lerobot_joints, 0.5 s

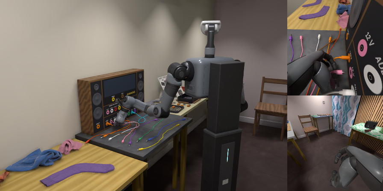R joints -10 14 -5 128 -28 -106 121, 421 -408 207, 53 -11 -84, -40 -91 -13, 10, tips 18 27 108, 26 65 109, 6 44 75, -13 40 67. L joints 10 13 9 80 -14 -86 151, 522 500 33, 58 15 -80, 73 -53 43, 0, tips 16 -34 107, 25 -55 109, 6 -45 63, -14 -43 57. Torso joints 772. Base. Camera -1134 986 702, 89 -39 -25, -41 -91 -1
{"right_j1.pos": -10.4, "right_j2.pos": 14.3, "right_j3.pos": -4.9, "right_j4.pos": 128.4, "right_j5.pos": -28.1, "right_j6.pos": -106.3, "right_j7.pos": 121.4, "right_grip.pos": 11, "right_thumb_x.pos": 17.8, "right_thumb_y.pos": 27.4, "right_thumb_z.pos": 107.9, "right_index_x.pos": 25.6, "right_index_y.pos": 65.0, "right_index_z.pos": 108.9, "right_middle_x.pos": 5.6, "right_middle_y.pos": 43.6, "right_middle_z.pos": 74.9, "right_ring_x.pos": -13.1, "right_ring_y.pos": 40.5, "right_ring_z.pos": 67.1, "left_j1.pos": 9.7, "left_j2.pos": 13.2, "left_j3.pos": 9.3, "left_j4.pos": 79.6, "left_j5.pos": -13.8, "left_j6.pos": -85.9, "left_j7.pos": 150.9, "left_grip.pos": 0, "left_thumb_x.pos": 15.7, "left_thumb_y.pos": -33.6, "left_thumb_z.pos": 107.4, "left_index_x.pos": 24.7, "left_index_y.pos": -55.1, "left_index_z.pos": 108.8, "left_middle_x.pos": 5.6, "left_middle_y.pos": -44.9, "left_middle_z.pos": 63.2, "left_ring_x.pos": -13.6, "left_ring_y.pos": -43.0, "left_ring_z.pos": 56.7, "t1.pos": 771.9, "forward.pos": 0.0, "left.pos": 0.0, "turn_left.pos": 0.0}

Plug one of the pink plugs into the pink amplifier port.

{"right_j1.pos": -10.4, "right_j2.pos": 14.3, "right_j3.pos": -4.9, "right_j4.pos": 128.4, "right_j5.pos": -28.2, "right_j6.pos": -106.4, "right_j7.pos": 121.5, "right_grip.pos": 11, "right_thumb_x.pos": 17.7, "right_thumb_y.pos": 27.6, "right_thumb_z.pos": 107.8, "right_index_x.pos": 25.9, "right_index_y.pos": 65.6, "right_index_z.pos": 109.0, "right_middle_x.pos": 5.6, "right_middle_y.pos": 43.6, "right_middle_z.pos": 74.8, "right_ring_x.pos": -13.1, "right_ring_y.pos": 40.5, "right_ring_z.pos": 67.0, "left_j1.pos": 10.7, "left_j2.pos": 13.6, "left_j3.pos": 9.3, "left_j4.pos": 78.0, "left_j5.pos": -13.8, "left_j6.pos": -85.2, "left_j7.pos": 151.0, "left_grip.pos": 0, "left_thumb_x.pos": 17.7, "left_thumb_y.pos": -39.5, "left_thumb_z.pos": 105.5, "left_index_x.pos": 23.7, "left_index_y.pos": -49.0, "left_index_z.pos": 105.9, "left_middle_x.pos": 5.6, "left_middle_y.pos": -44.7, "left_middle_z.pos": 63.8, "left_ring_x.pos": -13.6, "left_ring_y.pos": -43.0, "left_ring_z.pos": 55.7, "t1.pos": 771.8, "forward.pos": 0.0, "left.pos": 0.0, "turn_left.pos": 0.0}
